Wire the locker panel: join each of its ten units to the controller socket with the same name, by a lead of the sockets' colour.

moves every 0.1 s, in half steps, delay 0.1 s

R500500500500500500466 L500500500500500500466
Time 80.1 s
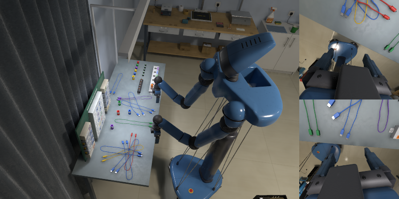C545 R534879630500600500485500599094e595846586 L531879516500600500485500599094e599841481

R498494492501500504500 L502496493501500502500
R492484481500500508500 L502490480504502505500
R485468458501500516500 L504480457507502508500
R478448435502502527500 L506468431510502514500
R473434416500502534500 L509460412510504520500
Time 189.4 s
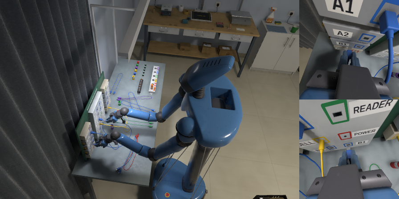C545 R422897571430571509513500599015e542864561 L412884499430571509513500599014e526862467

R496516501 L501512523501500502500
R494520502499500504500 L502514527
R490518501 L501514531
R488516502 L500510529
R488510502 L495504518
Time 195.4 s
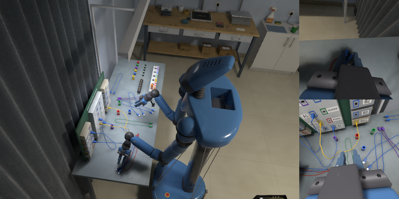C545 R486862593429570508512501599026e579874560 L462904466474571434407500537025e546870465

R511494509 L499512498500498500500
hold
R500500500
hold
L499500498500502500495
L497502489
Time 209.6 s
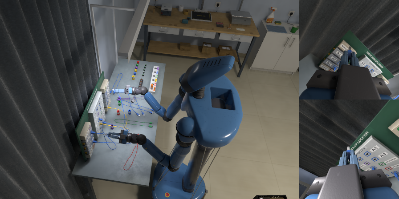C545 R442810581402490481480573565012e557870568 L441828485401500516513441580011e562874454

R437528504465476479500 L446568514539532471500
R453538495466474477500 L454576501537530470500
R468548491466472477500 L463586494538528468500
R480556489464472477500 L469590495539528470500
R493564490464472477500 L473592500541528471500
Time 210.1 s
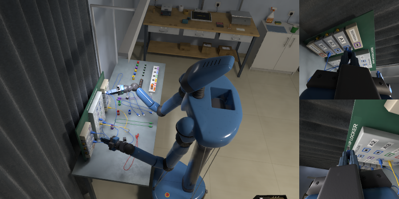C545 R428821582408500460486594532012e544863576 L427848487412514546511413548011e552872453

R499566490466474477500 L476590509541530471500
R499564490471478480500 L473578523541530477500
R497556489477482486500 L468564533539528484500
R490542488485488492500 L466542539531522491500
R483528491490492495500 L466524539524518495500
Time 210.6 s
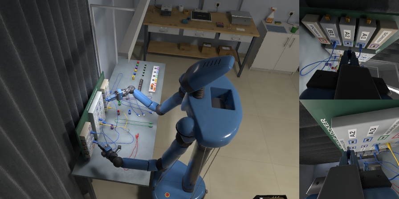C545 R426838578419501441500600502012e542861579 L418870493432507573500400509011e538869451

R481516491 L472514538516514497500
R483508491 L478506532511508501500
R488502493 L485502521505504503500
R493500496 L491500511502502501500
R497498497500498500500
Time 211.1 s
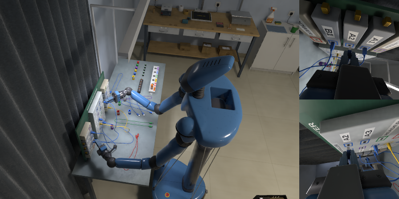C545 R422841577420501439501600500012e539860579 L413873501438500579500400500011e529865452

hold
L500498500
hold
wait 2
R498500494501500502500 L498500509
R494500487 L497500518
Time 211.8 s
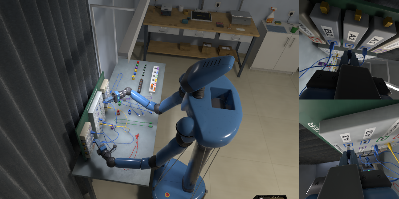C545 R422841576421501439501600500012e538859579 L412872501438500579500400500011e528864452

R491500478 L497500526
R491500476 L496500528
R488500483 L494500521
R490498495 L492500509
R496498499
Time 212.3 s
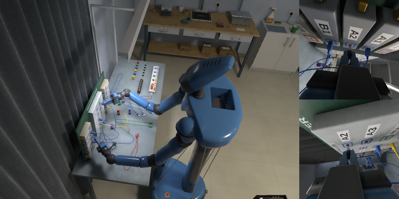C545 R419841571421500439500600500012e537859577 L411873507438500579500400500011e526863455

hold
hold
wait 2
R500498500498502501500 L501498502
R498498501
R496500499 L496498501
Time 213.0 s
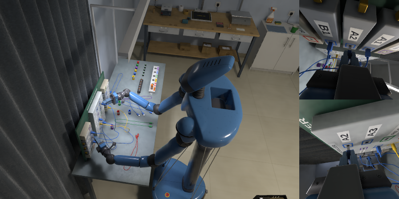C545 R418841572421500439500600500012e537859577 L410873507438500579500400500011e526863455

R494500500 L492498500
R490498501 L490498501
R488498502 L490500501
L487500500
hold
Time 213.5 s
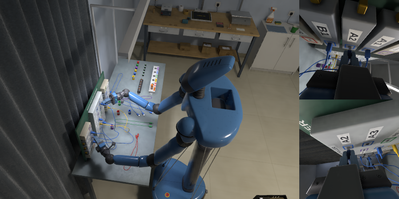C545 R417841572421500439500600500012e535858578 L409872507439500579500400500011e524862455

R494500502
hold
L490500501
L498500501
L506500498
L508500500
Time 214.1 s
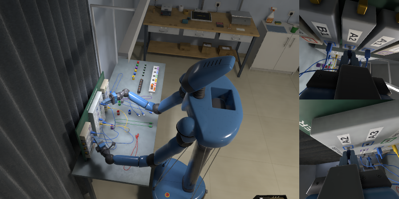C545 R416841572421500439500600500012e535858578 L409872507439500579500400500011e524862455

hold
hold
hold
L500502500
L500504500
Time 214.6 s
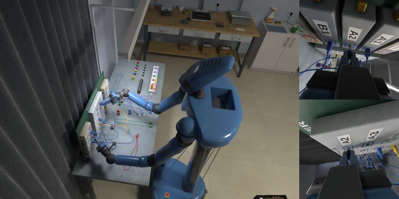C545 R416841572421500439500600500012e535858578 L410872507438500579500400500011e526863455

L499504498501500498500
L498502499
L494500500
L490500503
L488500502
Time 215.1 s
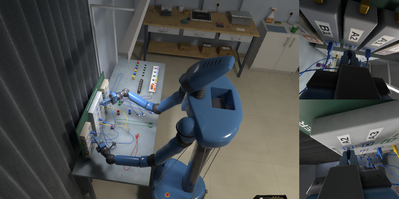C545 R416841572421500439500600500012e535858578 L409873507438500579499400499011e525862455

L488500502
L490500503
hold
hold
R492500500 L490502503
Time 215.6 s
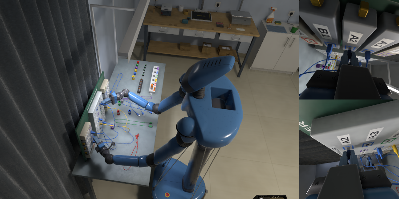C545 R416841572421500439500600500012e535858578 L408873507438500579499400499011e523862455

R486500502 L484502503
R480500502500502500500 L480502504500498500500
R476500503500504500500 L478502504
R476500503501506502500 L475502506500496500500
R472500504 L473502506
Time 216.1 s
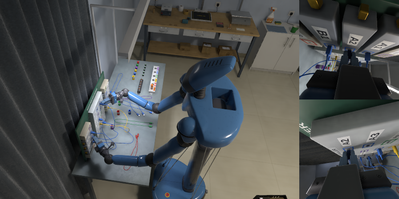C545 R415841572420500439500600500012e533857578 L407873507438500579500400499011e521860455

R472500504 L473502506
hold
hold
hold
R490500501498500501500 L490502503500500500500
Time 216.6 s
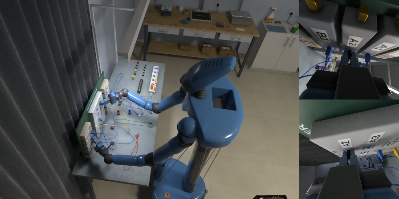C545 R414841572420500440500600501012e533856578 L406873507438500578500400499011e520860455

R498500501498498501511 L498502501500502500511
R500500500 L501502502
hold
hold
R500500500
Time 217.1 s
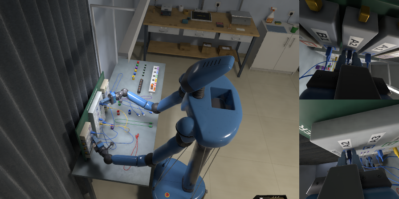C545 R414841572421500439500600500023e533856578 L406873508439500579500400499022e521860455

hold
R504500501 L503498497
R514498506 L514498490
R531500512 L530500481499502502500
R556502521506502500500 L560500469494504508500
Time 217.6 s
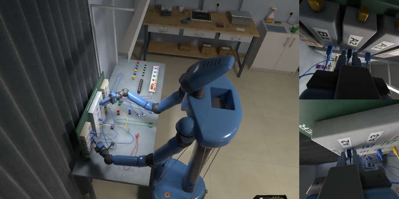C545 R417841573421500439500600500023e536858578 L409873506439500579500400500022e524862454

R582506530517502501500 L587500463486508515500
R600510533535504504500 L612506477472514525500
R608518534554506505500 L626512502458520534500
R603526532565508501500 L625516527449526538500
R595528530571508500500 L620520545446532541500
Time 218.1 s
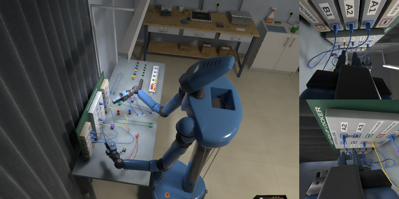C545 R443845582417520448499593537023e554867576 L439876503450511586527408528022e548871452

R590530529572506497500 L611524556446534541500
R588532528571506493500 L604526563446536543500
R587534526570506489500 L601528566446540543500
R591534525571506487500 L600530568448542543500
R591532525570504483500 L596536569450544542500
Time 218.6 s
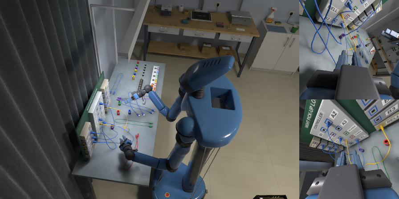C545 R465853588417550474507555583023e566872570 L465882517468537587567444548022e560874453

R586532522565502478500 L593542572454544541500
R575528519554500479500 L586554572457542536500
R562524517542500481500 L575562567459540531500
R543516510529500485500 L553564553467530522500
R526510505518500490500 L532562538475518516500
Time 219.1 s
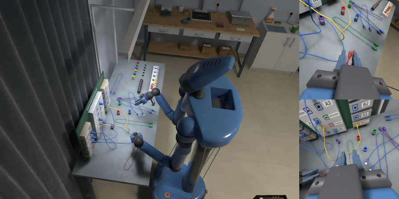C545 R486860594427568505513506599023e578874561 L488896536483563576595490529022e566874453

R511504503509500495500 L515548523482510510500
R502502501 L505530511489504505500
L501514504
hold
hold
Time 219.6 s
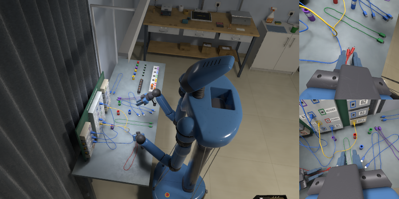C545 R488861594429570509514500599023e581874559 L491906541483571569597500524022e565874454

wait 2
L494504508
L491514517
L488530522
L489542520
L493544511500502500500
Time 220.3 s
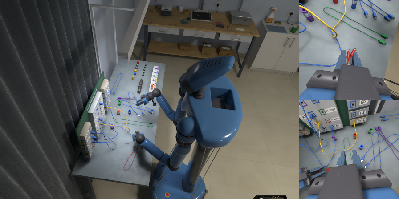C545 R488861594429570509514500599023e581874560 L489911544483570569597500524022e562874456

L497538503
L498528501
L502518499500500500477
L504508501
L506506500
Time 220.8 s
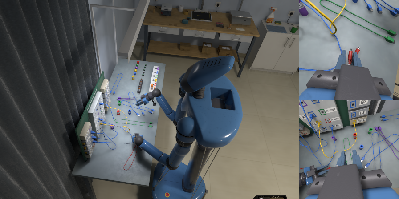C545 R488861594429570509514500599023e581874560 L488918545484570569597500523022e562873457

L506506500498500499500
hold
hold
hold
hold
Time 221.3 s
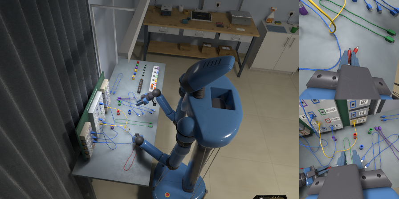C545 R488861594429570509514500599023e581874560 L489918545484571569597500523011e562874457

hold
hold
R502506491497504497508 L501494502
R504512480495510491500 L498478501
R509522462493520485500 L488452493502500499500
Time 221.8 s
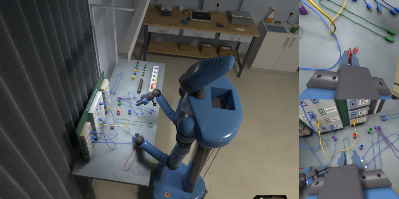C545 R488862593431572510516501599023e581874559 L489917545484571569597500523011e562874457

R514530448490530480500 L476432484
R516534437489536478500 L460426472
R517538432492540480500 L445430464
R517542432495540485500 L435442457
R517544432498542488500 L429452452
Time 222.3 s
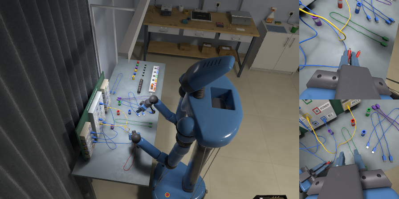C545 R492870579448583521543504590031e582874558 L481901540484570569597499523011e557873458

R517544432504544493500 L429460450
R514546429508544498500 L431466452498500501500
R513554425509546503500 L439474458
R510562424513546509500 L450482467
R505570427516540512500 L466488477
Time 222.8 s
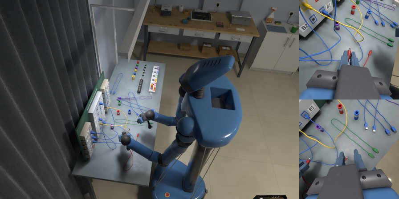C545 R496885557467582546579497561031e580874557 L461890526484571569597499523011e542869460

R499574435515532514500 L481492487
R493572456512520513500 L492496494
R489562478509512510500
R490544495506508505500
R492526500
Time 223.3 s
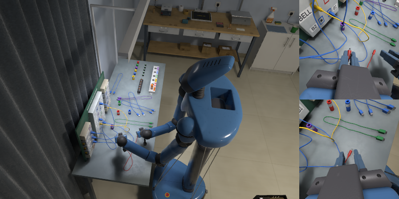C545 R495902545471572563591499542031e577874554 L457889524484571569597499523011e539869460

R496514501500500500500
hold
hold
R500498500
hold
hold
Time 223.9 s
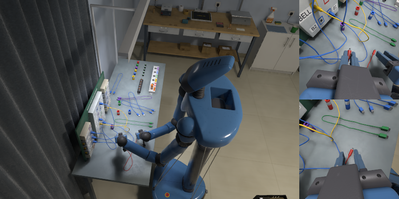C545 R494906545471571565591499541031e576874553 L457889524484571569597499523011e540869460

R497506509500502500500
R491514519500506500500
R490528522501508502500
R491540519499510502500
R494544514
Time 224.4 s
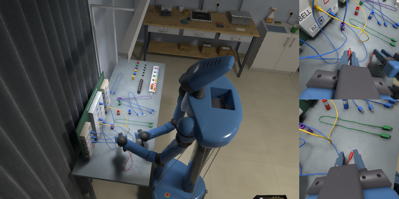C545 R492912550475571566593500536031e575873553 L457889524484571569597499523011e540869460

R495540506500504500500
R500530500
R502516499
R500506500
R500502500
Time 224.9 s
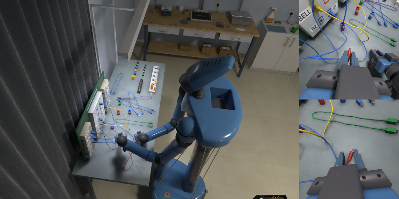C545 R492919551476571567594500534031e574873553 L457889524484571569597499523011e540869460

hold
R500500500500500500469
hold
hold
hold
hold
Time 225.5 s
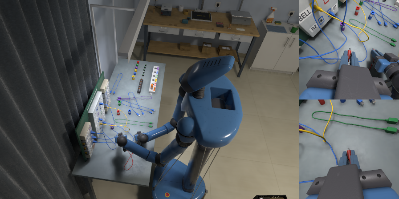C545 R491919551476571566594500534012e574873553 L457889524484571569597499523011e540869460

hold
hold
hold
R497484503502498501500 L501486498501498502500
R493464504505498503500 L502468493503498503500
R486434508508498506500 L504442486507496504500
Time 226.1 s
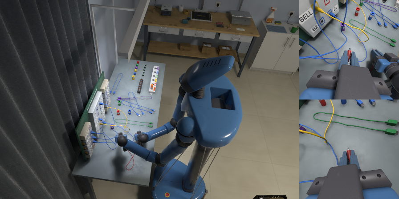C545 R491917551475570567594500535011e574873553 L457887523483570569597500524011e540869460

R479406515513498509500 L506420479512496505500
R478386517516500510500 L510408472513494509500
R481378520516502512500 L513406467511494509500
R486376523515502514500 L516406462511494509500
R489374524513504515500 L518410461511492509500
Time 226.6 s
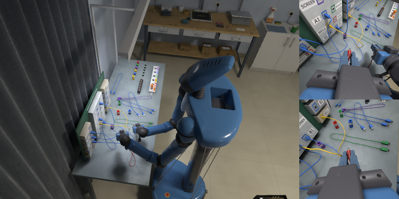C545 R485885556468558575593506535011e571873551 L460861515473560575595505530011e541869457

R492374528510506514500 L519414459507490510500
R497376530508506514500 L520418454505490511500
R498376534507506515500 L519422452505488511500
R496378537507506515500 L519426451505484511500
R494380542506504513500 L514430450505482511500
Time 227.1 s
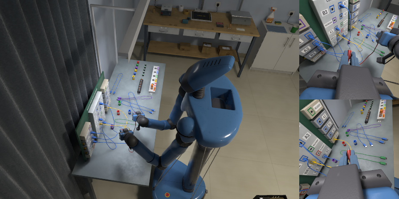C545 R484851565465548580594516531011e562871547 L465839502459552574590512542011e540869454

R490382545506502513500 L508434450505478511500
R484384551507498510500 L498438451507474510500
R473392556510492505500 L488446453508472506500
R446410558514480498500 L464462463511468501500
R421430555517468488500 L438478475513464496500
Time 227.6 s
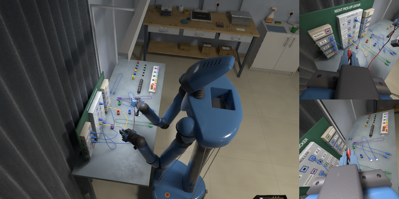C545 R477822579457540581590519539011e545865546 L462824489438544565576514564011e537868451

R397464546518456482500 L414502491514462490500
R381500534515448479500 L397526504514462485500
R387536519510446476500 L399556512511464482500
R404564506505448475500 L409578511507466481500
R428588497501456475500 L431600506502470479500
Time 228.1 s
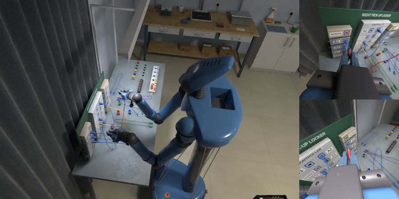C545 R448824587433543560565496575011e537861555 L437834490425548546550496586011e532866456

R450602494496464474500 L450616500497472478500
R464612492493468475500 L465626496493476477500
R474618489491470476500 L474628495491478478500
R478622488491472476500 L479628500492480480500
R479622487489474478500 L482628503490480482500
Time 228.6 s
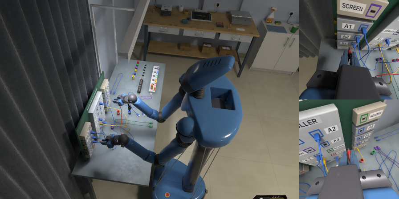C545 R439850586430560539541489591011e542864560 L427863489428563528530493595011e536867458

R475616485487476483500 L478624511489482484500
R467608481486476488500 L472614517490484488500
R458588477488478493500 L464592526493488496500
R451566477489480497500 L457568532494490500500
R454544480490484501500 L459544529497492503500
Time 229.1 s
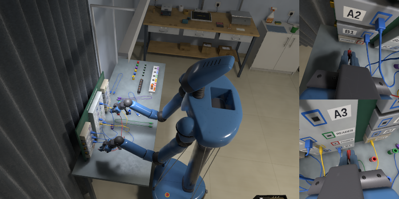C545 R428880581432571515517496598011e543864563 L417894494431572510514499599011e532865463

R462526486492490502500 L466528525499496502500
R474514491 L478516517499498502500
R486508494499498502500 L488506510
R494502495 L497502503
R499500498 L500500500
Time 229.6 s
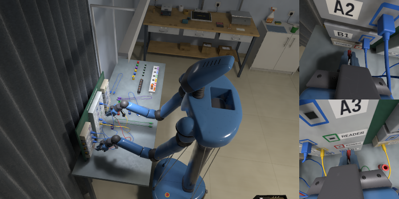C545 R421884579430571509512500599011e539863564 L411899498430571508512500599011e528863466

L500500500
hold
hold
R499502496 L499502504
R497504490 L499504511
R495508483 L499508519
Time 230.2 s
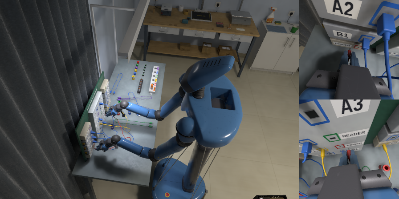C545 R421885578430571509512500599011e539863564 L411899500430571508512500599011e527862467

R493510475499502498500 L498512528501500502500
R491510471 L497512532
R491508471 L499510532
R492504481 L496504522
R491500492 L493500512
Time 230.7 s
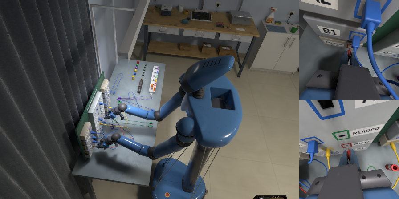C545 R418887571430571509513500599011e538862561 L411902507429570508512500599011e526861470

R491500498 L493500504
R492500500 L492500502
R490498503 L490500501500498500500
R489498503 L486498502
R490498501 L488498502
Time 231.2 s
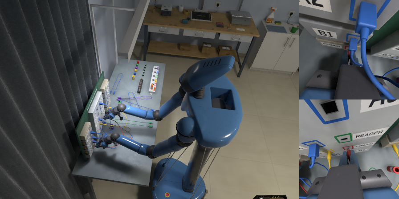C545 R416887571431571509513500599011e535861561 L409902508429570508511500599011e524859471

hold
hold
R488500502501502502500 L485498500
R482500501501502504500 L480498502501500504500
R476500503502500506500 L476498503502500506500
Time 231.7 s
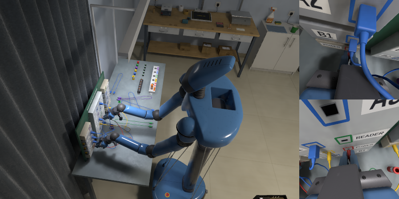C545 R415887571431571510514500599011e534860561 L408902508429570508511500599011e522858472

R474500504 L470498503
R474500504 L470498503500500506500
hold
hold
R470500505500500508500
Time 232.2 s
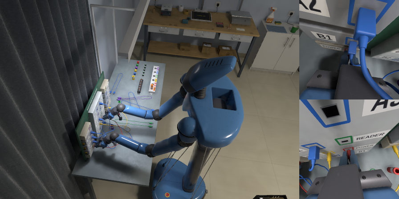C545 R415887571431571510513500599011e533859561 L407902508429570508511501599011e521857472

R464500505
L478500503
hold
hold
R486500502501500502500 L488500502501500502500
